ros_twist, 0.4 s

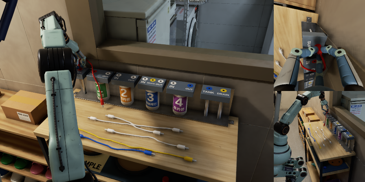R 583 340 172, 32 -12 -94, 88 -33 34, 8, tips 0 -12 143, 9 7 144, -11 6 145. Base. Camera -277 -303 718, 76 31 -57, 34 -94 -5

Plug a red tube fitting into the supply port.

twist: {linear: {x: -0.001, y: 0.000, z: -0.010}, angular: {x: 0.00, y: 0.00, z: 0.00}}
gripper: {position: 0.016}
thumb: {thumb_x: 0.000, thumb_y: -0.087, thumb_z: 0.048}
index: {index_x: 0.104, index_y: 0.061, index_z: 0.086}
middle: {middle_x: -0.102, middle_y: 0.058, middle_z: 0.084}
cmd_vel: {linear: {x: 0.000, y: 0.000}, angular: {z: 0.000}}
